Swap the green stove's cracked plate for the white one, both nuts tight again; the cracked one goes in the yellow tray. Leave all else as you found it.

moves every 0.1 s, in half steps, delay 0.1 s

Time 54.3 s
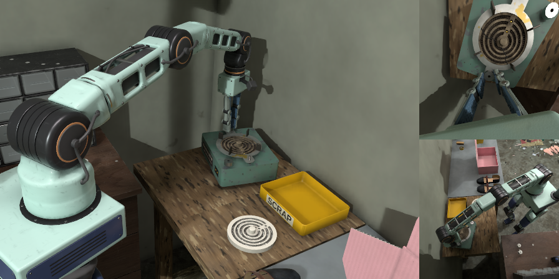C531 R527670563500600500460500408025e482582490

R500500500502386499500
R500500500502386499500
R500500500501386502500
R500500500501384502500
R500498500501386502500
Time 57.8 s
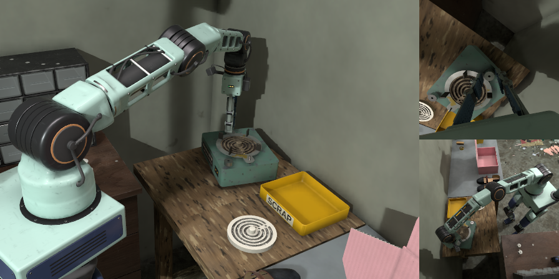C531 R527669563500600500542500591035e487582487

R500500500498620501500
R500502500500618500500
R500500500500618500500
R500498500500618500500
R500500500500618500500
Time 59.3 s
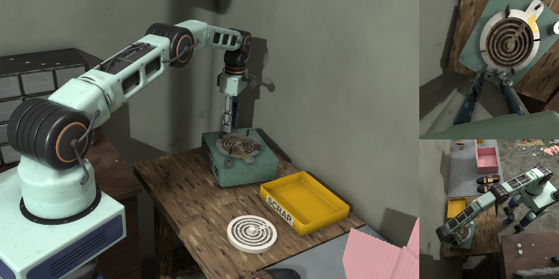C531 R527669563500600500439500421036e481582491

R502500499499614498500
R500498500500592500500
R498502501500566500484
R500500500500538500500
R502500499500510500500
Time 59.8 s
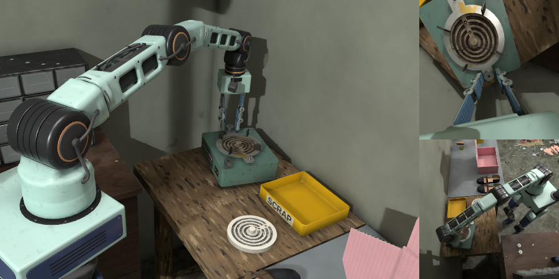C531 R527669563500600500401500489035e479581491

R500500500500458500500
R500500500500408500500
R500500500500386500500
R500500500500384500493
R500500500500384500504
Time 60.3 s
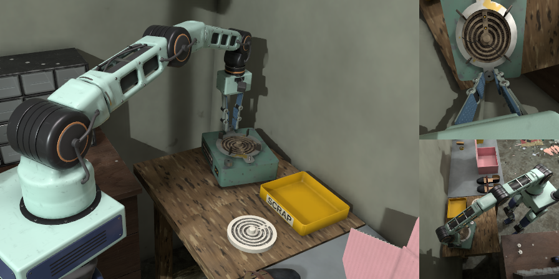C531 R527669563500600500424500435025e481581491

R500500500501384502500
R500500500501382502500
R500500500500384500500
R500500500502386499500
R500500500503384500500
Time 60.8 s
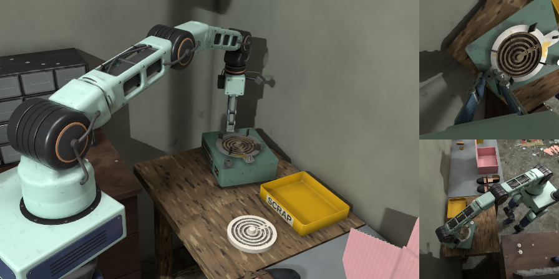C531 R527669563500600500512500401025e482582490

R500500500501382502500
R500500500500382500500
R500500500500384500500
R500500500500384500500
R500500500500386500500
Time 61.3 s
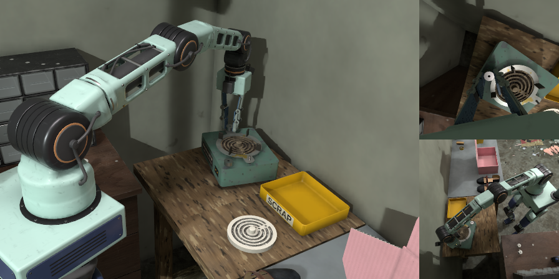C531 R527669563500600500594500466025e484581488

R500500500501386502500e514506492
R500500500501384502500
R500500500500386500500
R498498501500386500500
R500498500500382500500
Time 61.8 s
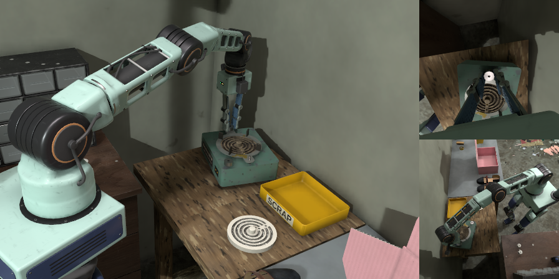C531 R527669563500600500566500575025e487583487

R500498500501384502500
R500498500501386502500
R500498500503386500500
R500498500502392499500
R498498501500434500500
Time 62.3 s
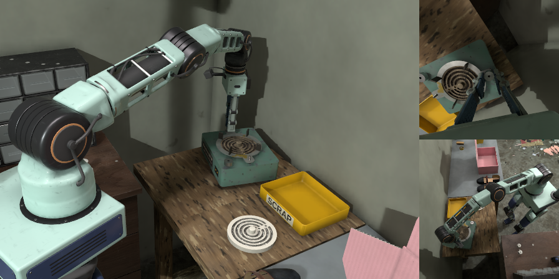C531 R527669563500600500465500594025e488583486

R500498500500476500500
hold
hold
R500500500500508500510
R500500500500524500500
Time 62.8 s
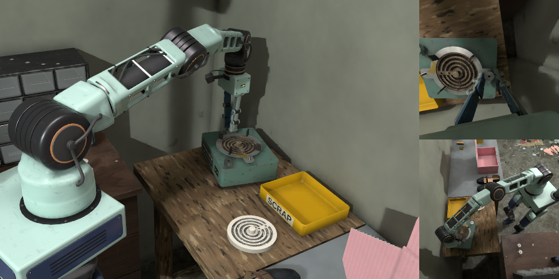C531 R527669563500600500448501585025e489583486

R500500500500562500500
R500500500500598500500
R498500501500614500500
R498500501500618500500
R500500500500620500500
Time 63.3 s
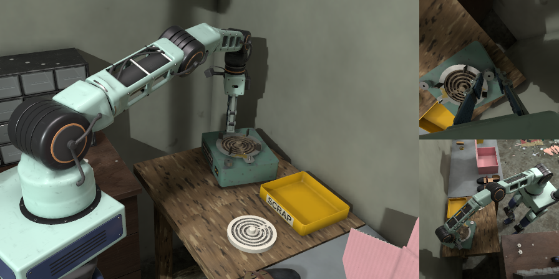C531 R527669563500600500510500600035e488583487

R502500499498620501500
R502500499498616501500
R499500498500618500500
R500498500500620500500
R500500500498618501500
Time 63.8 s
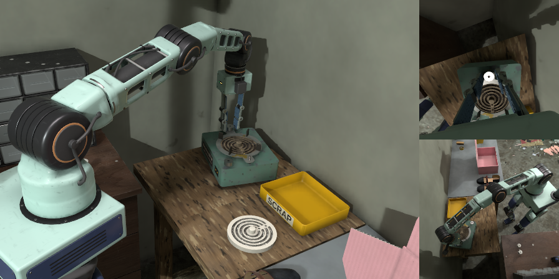C531 R527669563500600500594500535036e486581487

R500502500498616501500
R500500500499616498500e498498501
R500498500499618498500
R502502499500620500500
R500500500500620500500
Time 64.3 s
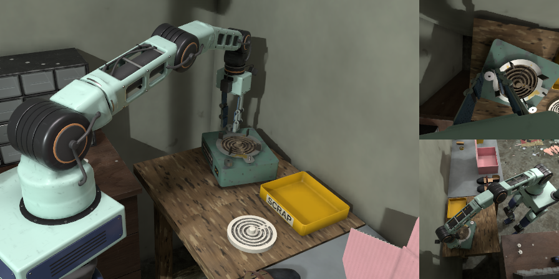C531 R527669563500600500573500431036e484581488

R500500500500618500500
R498500501500616500500
R500500500500616500500
R500500500500616500500
R500500500500618500500
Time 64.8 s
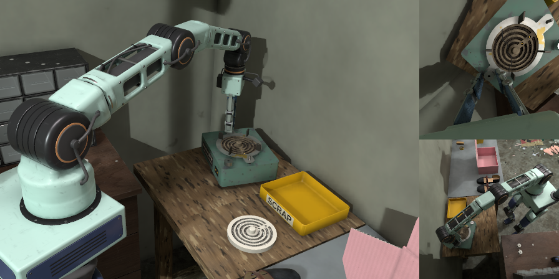C531 R527669563500600500469500405035e482581490

R500500500500620500500
R500500500500614500500
R500500500500592500500
R500500500500568500484
R500500500500538500500
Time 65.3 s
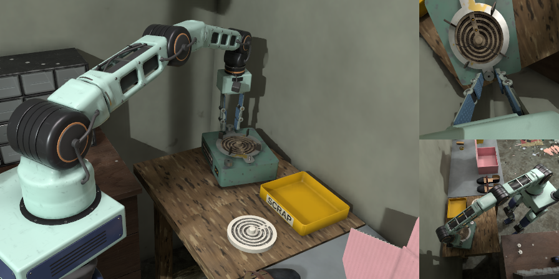C531 R527669563500600500401500484035e480581491

R500500500500508500500
R500500500500456500500
R500500500500410500500
R500500500500388500493
R500500500500384500504
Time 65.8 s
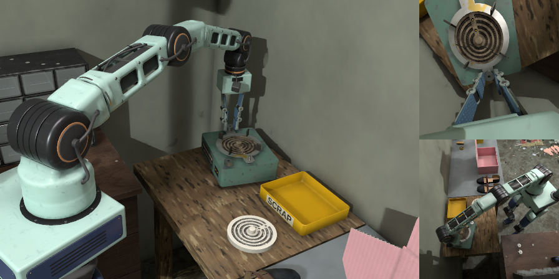C531 R527669563500600500412500452025e481581491

R500500500501386502500
R500500500501386502500
R498500501500384500500
R498500501500384500500
R500500500501384502500
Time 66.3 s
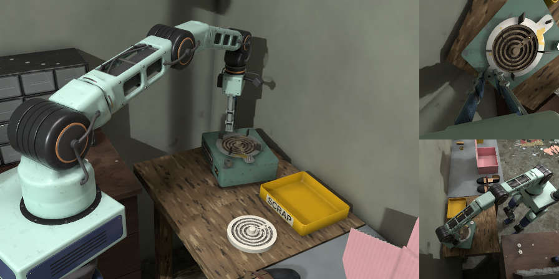C531 R528669563501600500502500400025e483582490

R500500500501386502500
R500500500501386502500
R498498501500384500500
R500498500502386499500
R500498500503384500500
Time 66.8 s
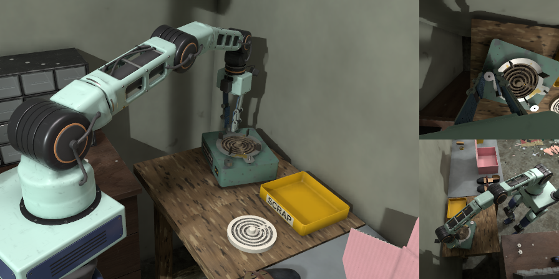C531 R527669563500600500589500455025e485581488

R500498500501386502500
R500498500500382500500
R500498500500384500500
R500498500500386500500
R500498500500386500500
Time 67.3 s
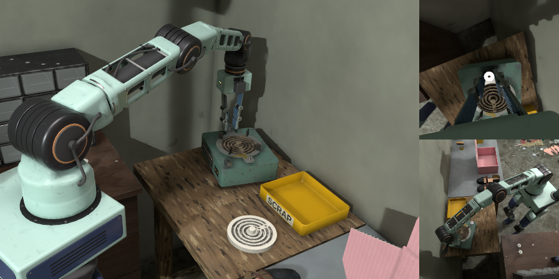C531 R527669563500600500581500558025e486582487

R500498500500384500500
R500498500501386502500
R500498500501386502500
R500500500502384499500
R500500500502390499500
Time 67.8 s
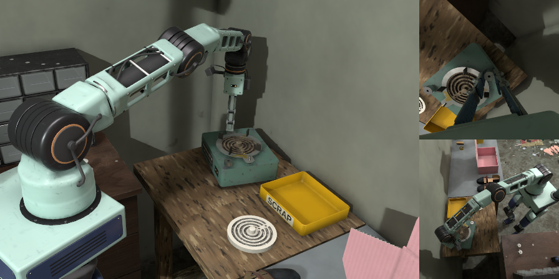C531 R527669563500600500497500600025e488583487

R500494500500434500500
R500492500500476500500
R498494501
R500496500
hold
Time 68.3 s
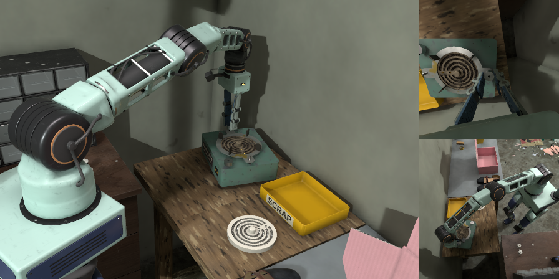C531 R527667563500600500447500585025e488582486

hold
R499486498500502500500
R493472498500510500500
R477462492500538500500e506452485
R458462487498566501500e500432477
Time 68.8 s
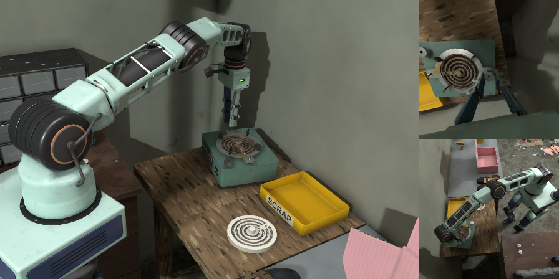C531 R525663562500600500459500591025e489576484

R446468485498580501500
R442484483498580501500
R454512485498576501500
R464534489500576500500
R479548496500572500500
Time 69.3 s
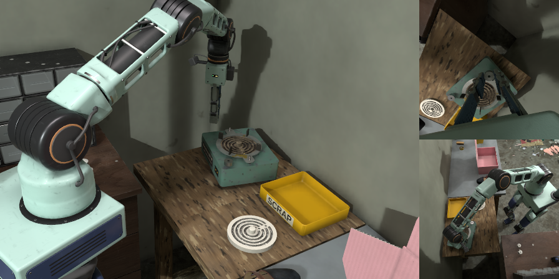C531 R512662559500600500531500595025e485561481

R490550497498562501500
R497542500498538501500
R500526500500514500500
R500514500
R499508498
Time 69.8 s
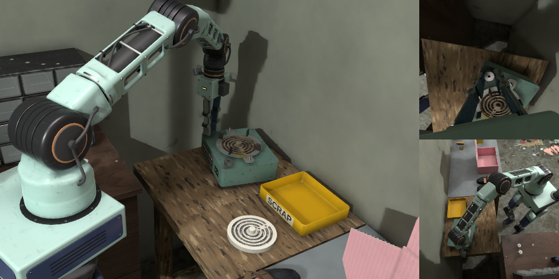C531 R511671558500600499558501581025e484565483

R500504500502500499500
hold
hold
hold
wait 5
R500502500500500500512
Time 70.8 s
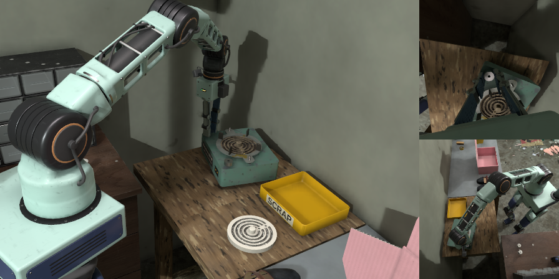C531 R511672558500600500558500581025e484565483

hold
R500500500
hold
hold
hold
R500486500
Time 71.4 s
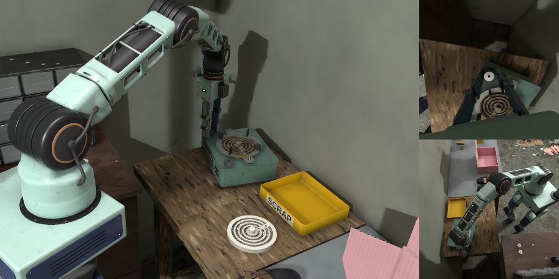C531 R511672558500600500558500581038e484565483

R500468500500504500500
R500446500500522500500
R502432496498542501497
R505428486498556501500
R510434477500564500495
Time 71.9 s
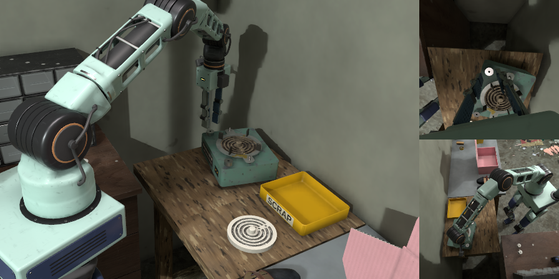C531 R511659558500600500575500567034e481557481

R518452461500562500500
R526476448498562501500
R534506435498568501500
R538528424498578501496
R537536425500576500500
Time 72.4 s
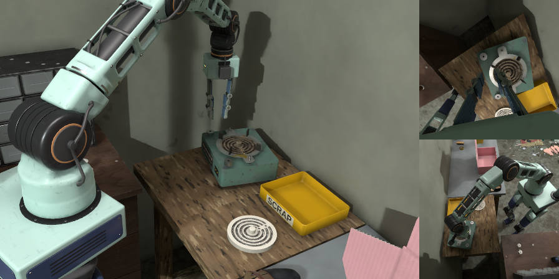C531 R518653544500600500600500509030e481545473

R531534434500570500500
R525528446498558501500
R522524456498544501500
R514518469499526498500
R508512481499512498497
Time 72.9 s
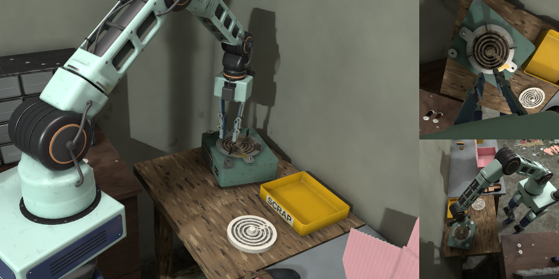C531 R525660530500600500591501458028e482543469

R502504493
hold
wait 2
R500500500
hold
hold
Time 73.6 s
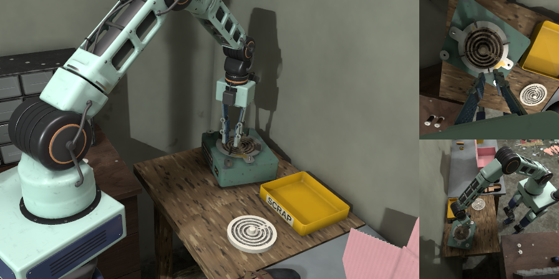C531 R526662527500600500588500453025e482542469

R499512498500500500497
R499524498
R499532498
R500532500500500500496
R500526500
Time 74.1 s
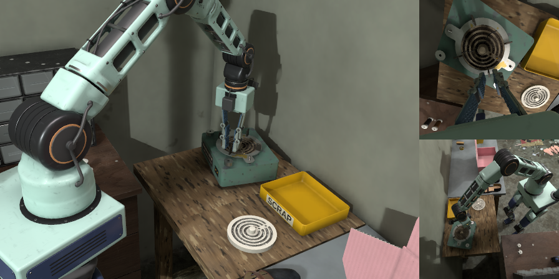C531 R526668527500600500588500453018e483545471

R500518500
R500508500
hold
hold
R500500500500500500482
hold
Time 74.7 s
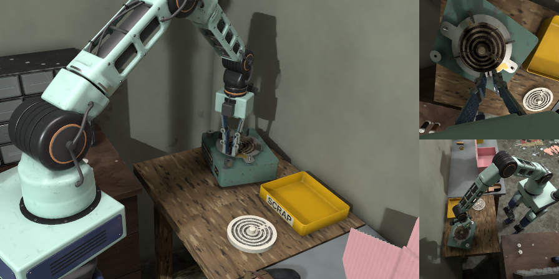C531 R526670527500600500588500453018e484547471

hold
hold
hold
hold
hold
